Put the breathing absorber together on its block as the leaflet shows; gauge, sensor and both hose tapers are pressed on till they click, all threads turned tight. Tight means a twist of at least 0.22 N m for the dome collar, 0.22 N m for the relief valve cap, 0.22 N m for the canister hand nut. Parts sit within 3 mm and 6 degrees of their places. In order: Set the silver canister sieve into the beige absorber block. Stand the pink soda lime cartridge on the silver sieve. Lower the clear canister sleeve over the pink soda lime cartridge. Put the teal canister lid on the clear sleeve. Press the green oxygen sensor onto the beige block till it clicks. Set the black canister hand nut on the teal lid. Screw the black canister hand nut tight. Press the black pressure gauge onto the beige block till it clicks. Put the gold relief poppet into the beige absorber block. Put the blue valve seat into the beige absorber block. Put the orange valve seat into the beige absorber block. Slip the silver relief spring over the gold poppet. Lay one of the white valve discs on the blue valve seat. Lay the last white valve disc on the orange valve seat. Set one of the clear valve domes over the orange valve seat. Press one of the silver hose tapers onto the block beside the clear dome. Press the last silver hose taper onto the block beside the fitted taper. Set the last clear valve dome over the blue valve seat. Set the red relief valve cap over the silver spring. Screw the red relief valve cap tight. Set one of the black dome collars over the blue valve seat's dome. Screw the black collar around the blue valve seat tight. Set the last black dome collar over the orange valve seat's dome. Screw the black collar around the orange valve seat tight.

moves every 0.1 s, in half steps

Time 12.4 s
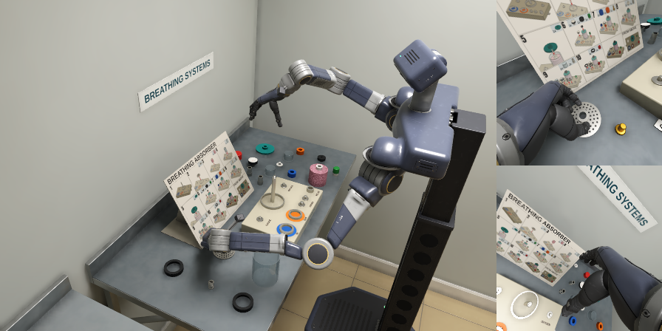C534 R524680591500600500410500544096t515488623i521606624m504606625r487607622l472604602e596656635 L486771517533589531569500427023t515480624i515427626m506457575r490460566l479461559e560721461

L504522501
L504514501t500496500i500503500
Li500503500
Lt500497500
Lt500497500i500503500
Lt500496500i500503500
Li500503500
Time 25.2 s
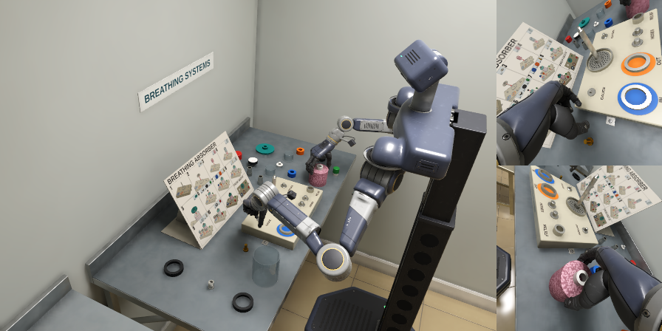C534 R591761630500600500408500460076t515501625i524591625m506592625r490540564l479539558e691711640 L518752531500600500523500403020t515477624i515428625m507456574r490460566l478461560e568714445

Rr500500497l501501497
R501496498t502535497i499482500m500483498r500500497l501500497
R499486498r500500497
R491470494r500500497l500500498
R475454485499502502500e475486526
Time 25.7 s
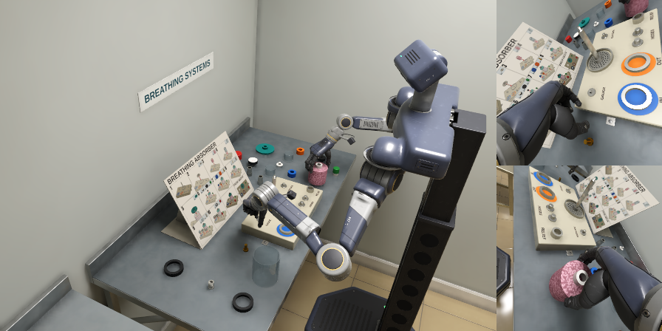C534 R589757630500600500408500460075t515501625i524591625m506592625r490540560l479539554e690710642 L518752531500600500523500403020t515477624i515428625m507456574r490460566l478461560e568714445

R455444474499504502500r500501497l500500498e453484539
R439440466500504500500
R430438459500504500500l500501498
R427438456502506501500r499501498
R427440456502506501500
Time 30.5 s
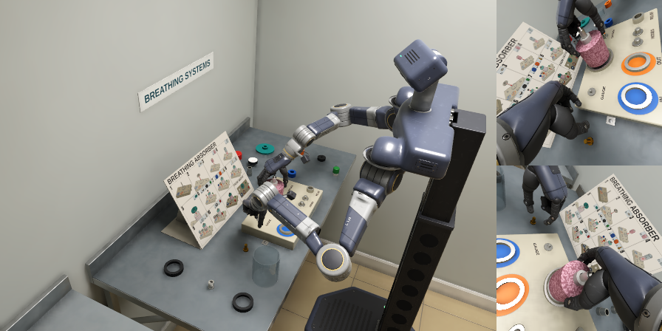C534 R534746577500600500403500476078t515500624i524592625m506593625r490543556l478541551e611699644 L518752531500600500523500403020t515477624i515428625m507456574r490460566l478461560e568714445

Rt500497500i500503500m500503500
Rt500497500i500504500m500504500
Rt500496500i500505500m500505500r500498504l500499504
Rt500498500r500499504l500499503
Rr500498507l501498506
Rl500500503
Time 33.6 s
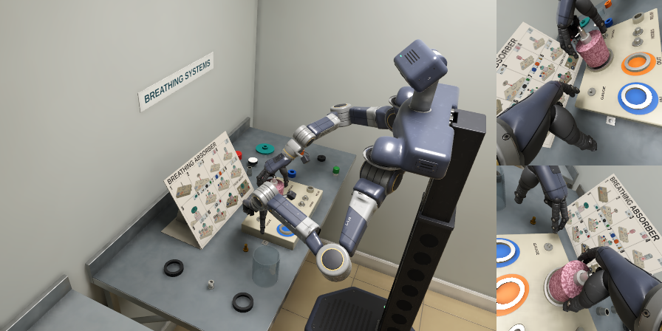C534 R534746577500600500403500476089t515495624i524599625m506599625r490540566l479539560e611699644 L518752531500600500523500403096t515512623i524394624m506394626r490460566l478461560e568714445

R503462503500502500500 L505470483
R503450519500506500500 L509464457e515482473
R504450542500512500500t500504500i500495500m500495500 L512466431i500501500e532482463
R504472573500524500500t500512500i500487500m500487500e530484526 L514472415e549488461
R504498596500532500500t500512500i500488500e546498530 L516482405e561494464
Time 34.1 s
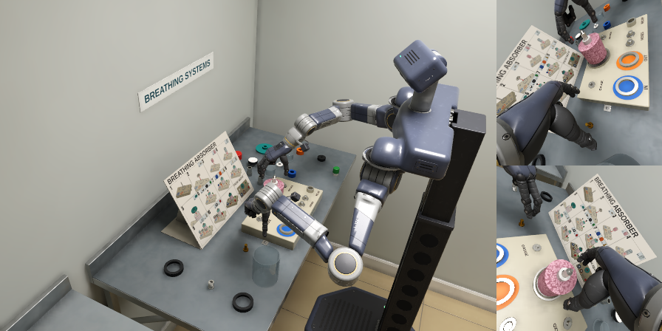C534 R535735586500600500401500486078t515500625i524593625m506594625r490540566l479539560e613694649 L519744517500600500524500403096t515511623i524395625m506394626r490460566l478461560e575711438

R505516609500536500500t500511500i500488500m500488500e551510528 L517490403e564496469
R505522609500536500500t500511500i500488500m500488500e550514521 L515496403e560496474
R503522608500536500500t500511500i500489500m500488500e545512518 L513500408e554496481
R503522606500536500500t500510500i500495500m500495500e542510513 L513504419e545496487
R503522606500536500500t500503500i500497500m500496500e538508512 L509510440
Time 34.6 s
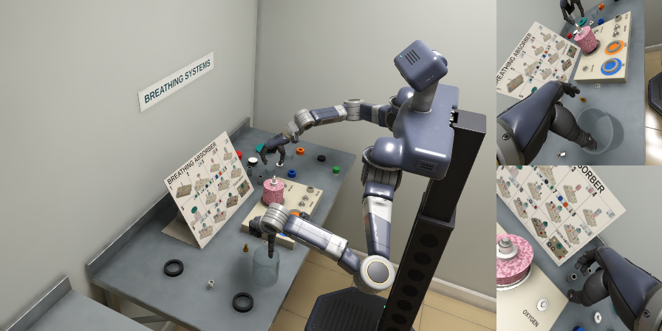C534 R535741615500600500402500520043t515517625i524575625m506575625r490540566l479539560e627697654 L523743492500600500523500403096t515511623i524395624m506395626r490460566l478461560e592710431

R503522606500536500500t500503500 L507514465
R503522608500536500500t500505499i500496499m500496499r500500499l500501499 L504510486
R503520608502536501500t500501500i500499500m500499500r500499500 L503504497
R503520606502536501500e514502504
R503520606502536501500m500501501l500500501e507496504
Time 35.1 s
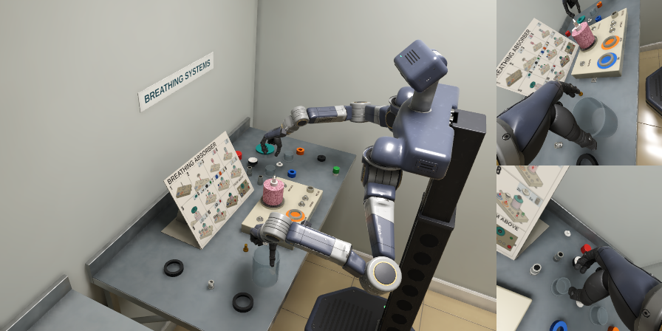C534 R535747645500600500415500552038t515520624i524573625m506573625r490540566l478539559e634700656 L524746487500600500523500403096t515511623i524395624m506395626r490460566l478461560e595711431

R504520602502534501500 L502498501
R505518594500532500500r500501500
R504514573500526500500
R502508548502516501500
R501504521502508501500
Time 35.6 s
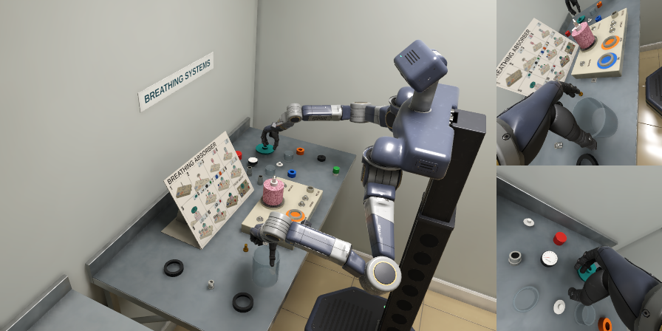C534 R536752667500600500431500572039t515520625i524574625m506574626r490540566l478539560e634700655 L524746487500600500523500403096t515511623i524395624m506395626r490460566l478461560e595711431

R501500504
R502498499
hold
L502502501
L502516501
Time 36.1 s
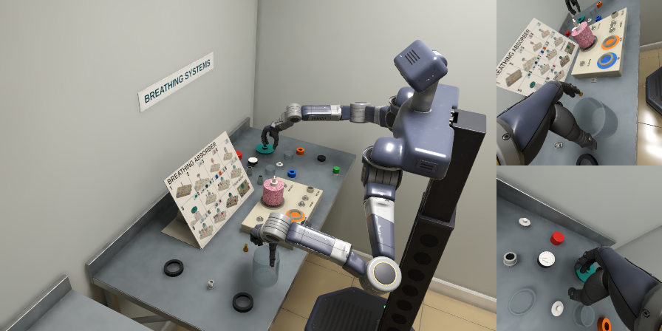C534 R536752668500600500432500573039t515520625i524574625m506574626r490540566l478539560e634700655 L524746487500600500523500403096t515511623i524395624m506395626r490460566l478461560e595711431

L502530499t500493501i500507501m500503500
L502536499t500492501i500509501m500504500
L502534501m500504500
L502520501i500501500m500504500
Lt499500500m500504499
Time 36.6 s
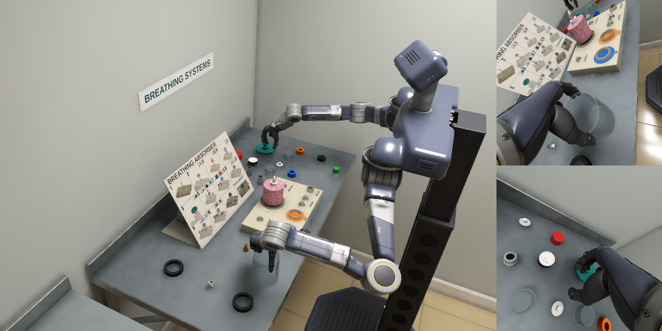C534 R536752668500600500432500573039t515520625i524574625m506574626r490540566l478539560e634700655 L524754487500600500524500403090t515505624i524402625m506399626r490460566l478461560e597715433

Lm500504500
Lm500505500
L502500499t500493502i500504501m500503501
Lt501481502i499509501m500507500r500500498l500500498
Lt501469501i499514502m500512500r500500497l501500497
Lt502466500i499517501m500515499
L502498501t501469500m500516499r500500497l501499497
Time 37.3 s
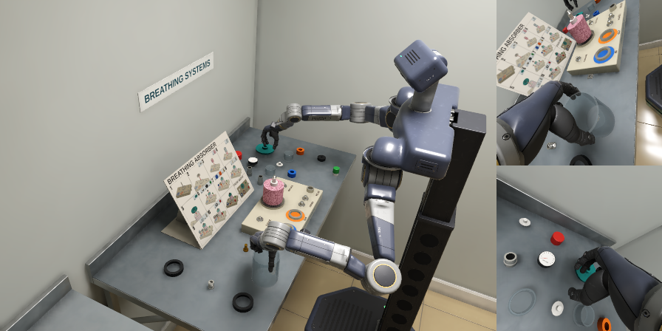C534 R536752667500600500432500573039t515520625i524574625m506574626r490540566l478539560e634700655 L524754487500600500523500403085t515502625i524402625m506402625r490460563l479461557e597715433

L503484505r500500497
L503468513i499517502l500500498e487484493
L505454536500498500500r500500497l500500498e478480490
L510446558500496500500
L513440578500496500500r500499497l500499498
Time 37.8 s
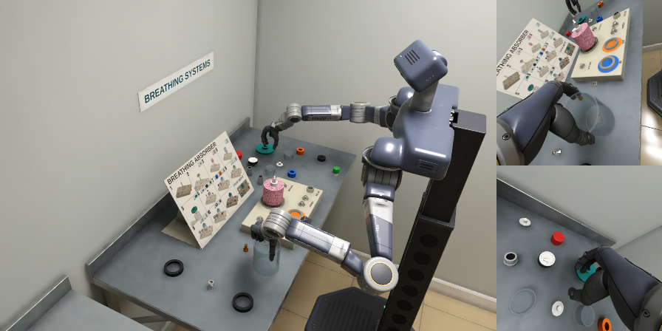C534 R536752667500600500432500573039t515520625i524574625m506574626r490540566l478539560e634701655 L525745495500600500525500403085t515503625i524403625m507403625r490460559l479460554e593711432

L512438588500496500500
L513440592500494500500e434476508
L513442592500494500500r499499499l500499498e425470511
L515444595502494501500e418468520
L515444595e412466529
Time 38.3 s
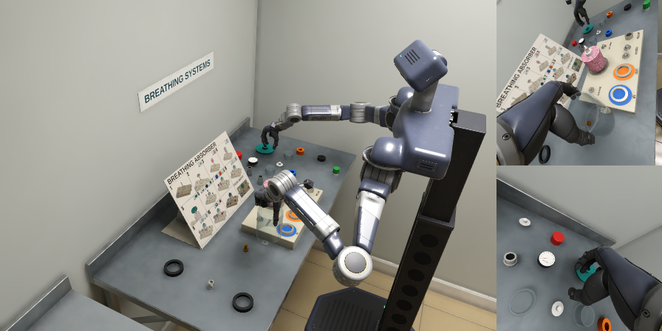C534 R536752668500600500432500573039t515520625i524574625m506574626r490540566l478539560e634700655 L527731517500600499529499404085t515503625i524403625m507403625r490459557l478459552e574704435

L513442592502496501500r500499499
L513442592500494500500
L513442592500494500500
L513444592502494501500e416446567
L513444592502494501500e423442575
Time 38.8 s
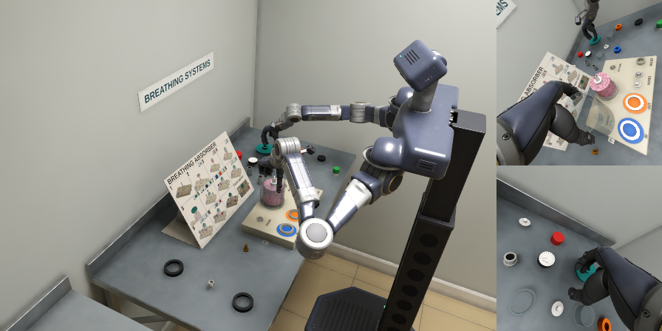C534 R536752668500600500432500573039t515520625i524574625m506574626r490540566l478539560e634700655 L530714545500600499534499406085t515503625i524403625m507403625r490458556l478459551e549692449

L515442593502494501500e429440583
L515446595500494500500
L513454594
L513480592502496501500
L513514584502494501500
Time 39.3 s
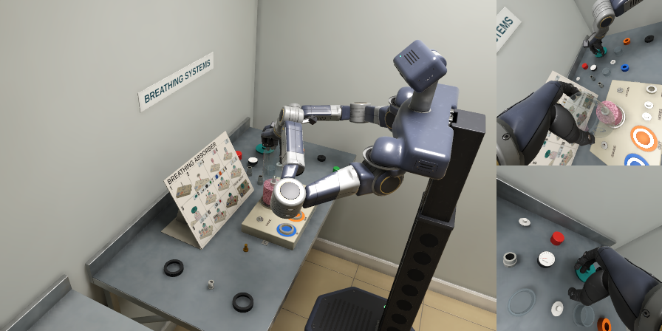C534 R536752668500600500432500573039t515520625i524574625m506574626r490540566l478539560e634701655 L534703571500600499538499407085t515503625i524403625m507403625r490458556l478459551e534678474

L510548550e491514543
L504570516e503532505
L501562496e507536489
L502542494e506528493
L501520496e503514497
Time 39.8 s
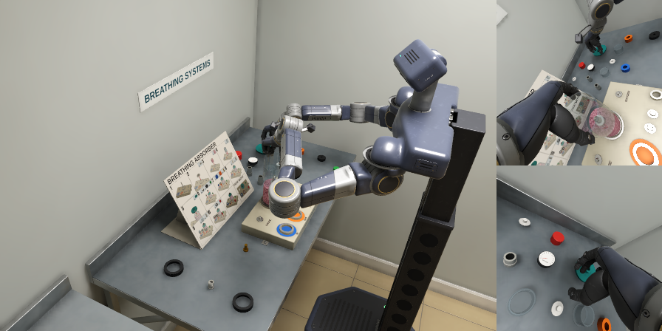C534 R536752668500600500432500573039t515520625i524574625m506574626r490540566l478539560e634700655 L535717578500600500540500408085t515503625i524403625m507403625r490458556l478459551e533684478

L502506499
hold
hold
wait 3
L501498498
L501498496
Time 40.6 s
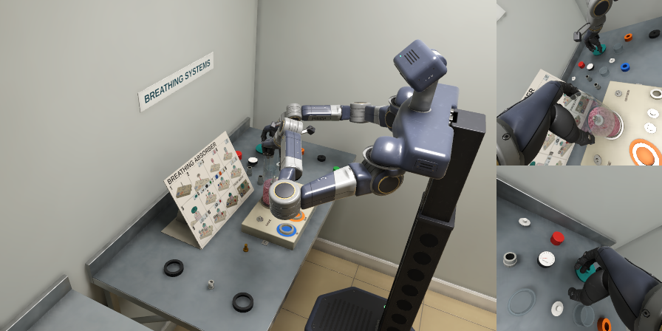C534 R536752668500600500432500573039t515520625i524574625m506574626r490540566l478539560e634700655 L534718578500600500539500408085t515503625i524403625m507403625r490458556l478459551e534685478

hold
hold
hold
L502502499
L503506497
L503508497
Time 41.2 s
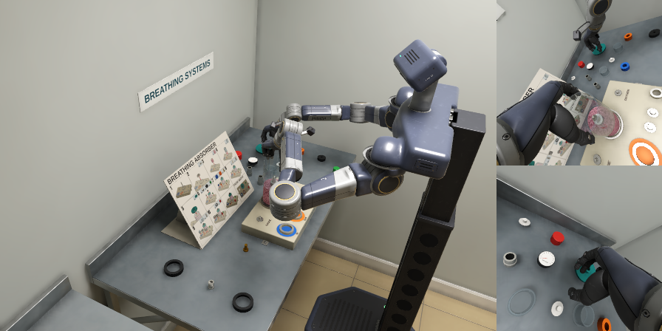C534 R536752668500600500432500573039t515520625i524574625m506574626r490540566l478539560e634700655 L535719577500600500540500408085t515503625i524403625m507403625r490458556l478459551e534685477

L501508496
L501508498
L502506499
hold
Lt502470500m499516499r500499499
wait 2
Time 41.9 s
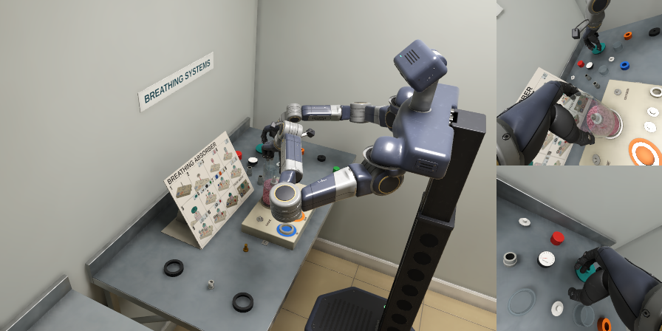C534 R536752668500600500432500573039t515520625i524574625m506574626r490540566l478539560e634700655 L535720577500600500540500408085t515503625i524403625m506403625r490457556l478459551e534687477

L502506499t503465499i499520501m499518499
L502512499t503464499
L502518499
L501522498t503463499m500518499
L501520498
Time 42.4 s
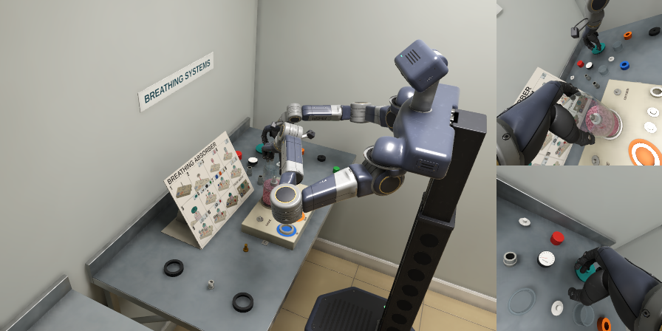C534 R536752668500600500432500573039t515520625i524574625m506574626r490540566l478539560e634700655 L535722578500600500539500408085t515503624i524403625m506403625r490457556l478459551e534688477

L501518498
L501514496
hold
hold
L501520496
L503532497
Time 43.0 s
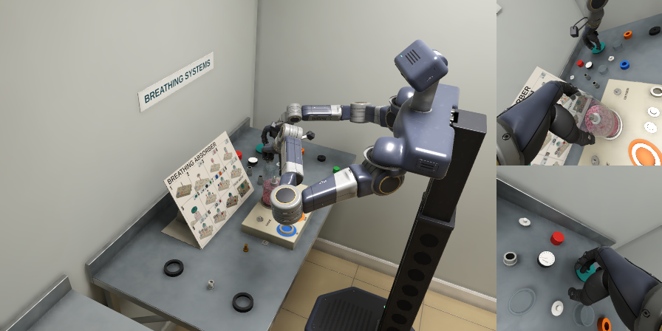C534 R536752668500600500432500573039t515520625i524574625m506574626r490540566l478539560e634700655 L535723578500600501539501408085t515503624i524403625m506403625r490457556l478459551e535689477

L503550497e506518493
L501562496e510530494
L501568496e512536495
L501568496e512534495
L501558496t501463499i499520502
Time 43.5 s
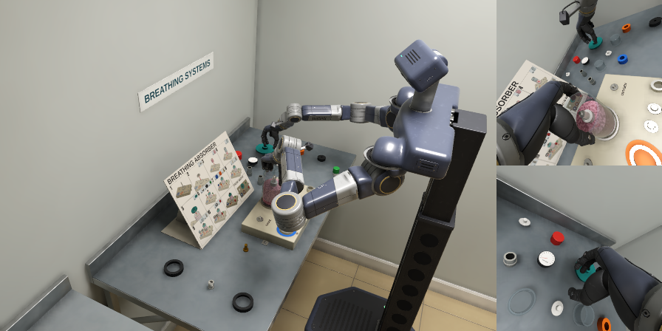C534 R536752668500600500432500573039t515520625i524574625m506574626r490540566l478539560e634700655 L535734578500600501539501408085t515503624i524403625m506403625r490457556l478459551e537694476

L501546496
L501532496
hold
hold
hold
L500516494499500498500
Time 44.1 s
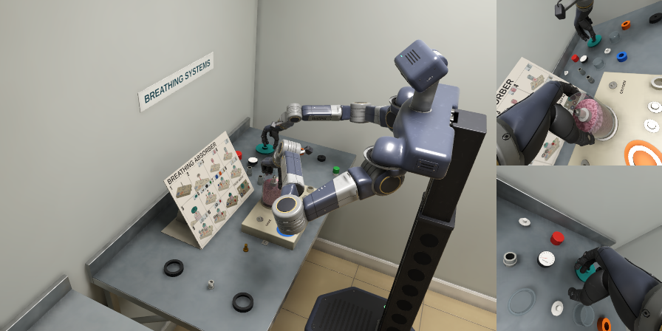C534 R536752668500600500432500573039t515520625i524574625m506574626r490540566l478539560e634700655 L535738578500600501539501408085t514503624i524403625m506403625r490457556l478459551e537697475

L500514494497500495500
hold
L501514496
hold
hold
L501514496497498497500
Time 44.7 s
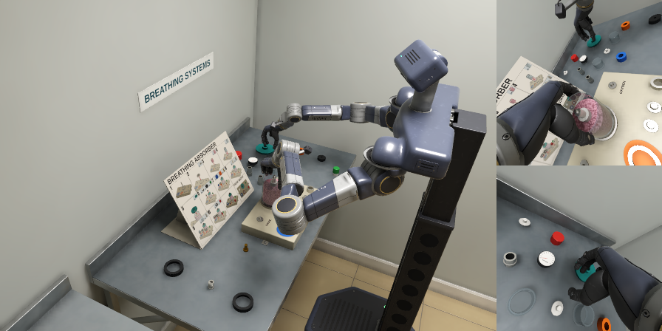C534 R536752668500600500432500573039t515520625i524574625m506574626r490540566l478539560e634700655 L535739578501600501539500408085t514503624i524403625m506403625r490457556l478459551e538697475

hold
L499514496499500498500
Lt504464499
hold
hold
L501518496499500498500
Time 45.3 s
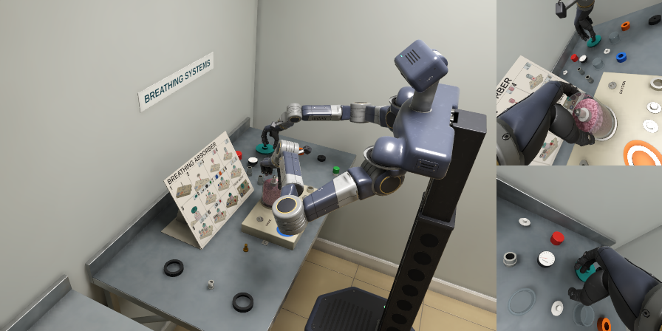C534 R536752668500600500432500573039t515520625i524574625m506574626r490540566l478539560e634700655 L535739578502600501539500408085t515503624i524403625m506403625r490457556l478459551e538697475

L501522496
L501524496
L501524496499498498500
L502522494
L502524494t502462498i499519501
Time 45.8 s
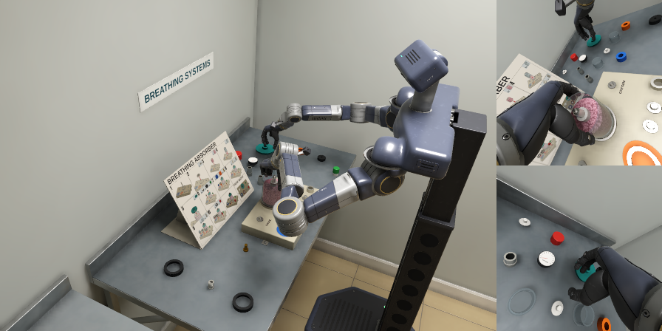C534 R536752668500600500432500573039t515520625i524574625m506574626r490540566l478539560e634700655 L534740578503600502540500408085t515503624i524403625m506403625r490457556l478459551e538698475

hold
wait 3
L501526496
L501528496
L501530496
hold
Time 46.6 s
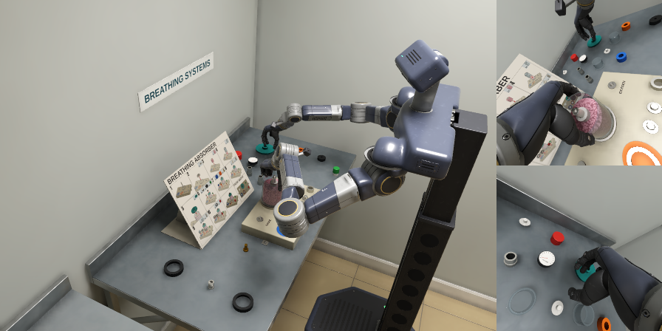C534 R536752667500600500431500573039t515520625i524574625m506574626r490540566l478539560e634700655 L535741578503600502540501408085t515504624i524404625m506404625r490457556l478459551e539699475

hold
L499518496
L501508496
L501498496
L501488496e493484502
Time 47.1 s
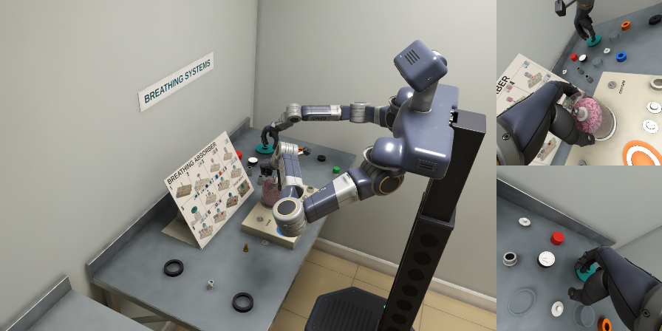C534 R536752668500600500432500573039t515520625i524574625m506574626r490540566l478539560e634701655 L534740578503600501540500408085t515503624i524404625m506404625r490457556l478459551e538699475

L503488497
hold
L503492497
hold
hold
hold
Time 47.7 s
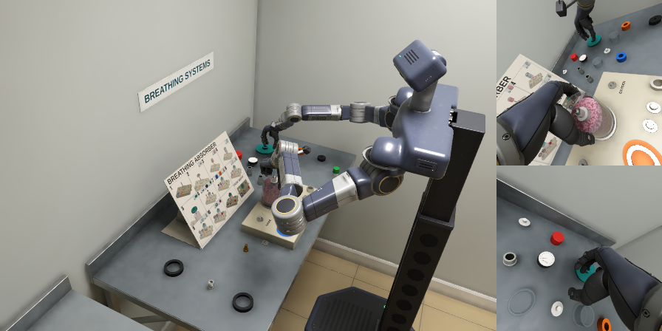C534 R536752668500600500432500573039t515520625i524574625m506574626r490540566l478539560e634700655 L534739578504600501540499408085t515503624i524403625m506403625r490457556l478459551e538697475

L502496499499500502500
L502496499501500504500
hold
hold
hold
L502496499499500502500
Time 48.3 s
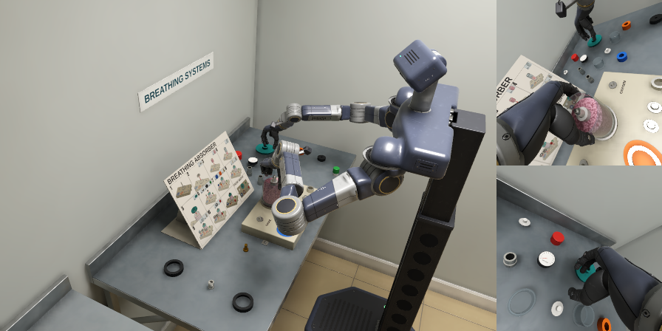C534 R536752668500600500432500573039t515520625i524574625m506574626r490540566l478539560e634700655 L534739578502600501540500408085t515503624i524403625m506403625r490457556l478459551e538697475

L502496499498500506500
hold
hold
hold
L502506499
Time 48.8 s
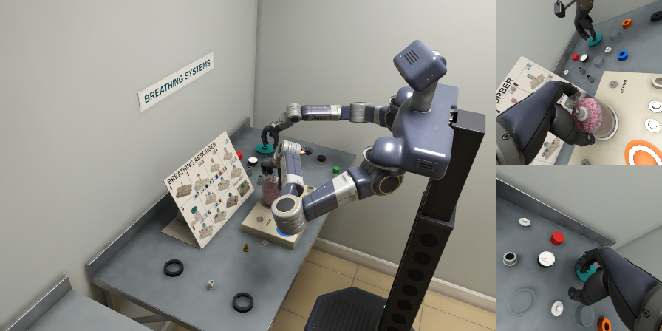C534 R536752668500600500432500573039t515520625i524574625m506574626r490540566l478539560e634700655 L534739578499600500540501408085t515503624i524403625m506403625r490457556l478459551e537697475

L503514497
L503512497
L501512496
L501514498
L501516498
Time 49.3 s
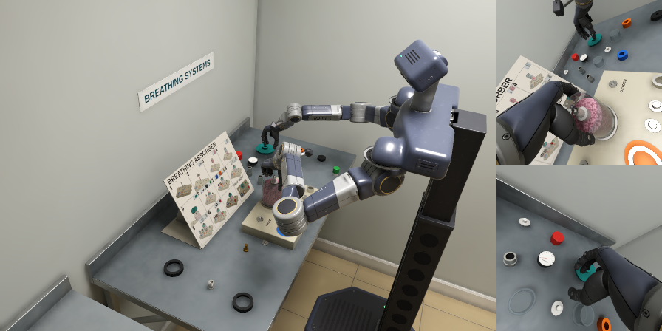C534 R536752668500600500432500573039t515520625i524574625m506574626r490540566l478539560e634700655 L535740578499600501540501408085t515503624i524404625m506403625r490457556l478459551e538698475

hold
L501516496
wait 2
L501508496
L501502496
L501494498
